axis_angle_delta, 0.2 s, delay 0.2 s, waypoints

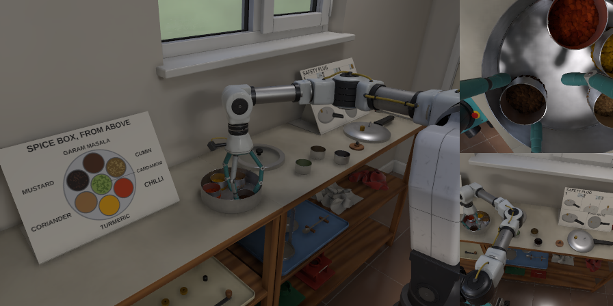R 562 66 36, -8 0 -100, 50 -87 -5, 72, tips 0 -43 199, 36 21 199, -37 22 200. Base. Camera -109 709 656, 66 -59 -46, -66 -75 0

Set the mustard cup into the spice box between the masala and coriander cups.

position: 0.0 0.0 4.0; rotation: -0.24 0.16 -0.96 0.8; gripper: 7.2; thumb: 0.0 0.0 0.0; index: 0.1 0.0 0.0; middle: 0.0 0.0 0.0
base: 0.0 0.0 0.0
